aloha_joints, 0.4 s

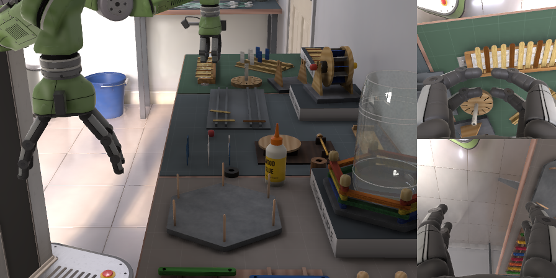R joints 30 -12 84 36 128 137 71, 461 -416 129, 0 0 -100, 89 45 0, 126, tips 18 -74 147, 18 74 147, -18 74 147, -18 -74 147. L joints 48 -19 71 52 47 -130 -78, 355 500 59, 0 1 -100, -22 98 1, 12, tips 19 14 130, 18 -14 130, -18 -14 131, -18 14 131. Torso joints 719. Base. Camera 951 -1079 503, -33 86 -39, 93 35 -1
[0.830, -0.332, 1.245, 0.901, 0.813, -2.268, -1.362, 0.10, 0.019, 0.014, 0.130, 0.018, -0.014, 0.130, -0.018, -0.014, 0.131, -0.018, 0.014, 0.131, 0.521, -0.210, 1.467, 0.621, 2.234, 2.393, 1.244, 1.00, 0.018, -0.074, 0.147, 0.018, 0.074, 0.147, -0.018, 0.074, 0.147, -0.018, -0.074, 0.147, 0.719, 0.000, 0.000, 0.000]

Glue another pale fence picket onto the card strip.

[0.586, -0.471, 1.335, 0.946, 0.820, -2.271, -1.194, 0.10, 0.019, 0.014, 0.130, 0.018, -0.015, 0.130, -0.018, -0.015, 0.131, -0.018, 0.014, 0.131, 0.522, -0.210, 1.467, 0.621, 2.235, 2.393, 1.243, 1.00, 0.018, -0.074, 0.147, 0.018, 0.074, 0.147, -0.018, 0.074, 0.147, -0.018, -0.074, 0.147, 0.719, 0.000, 0.000, 0.000]
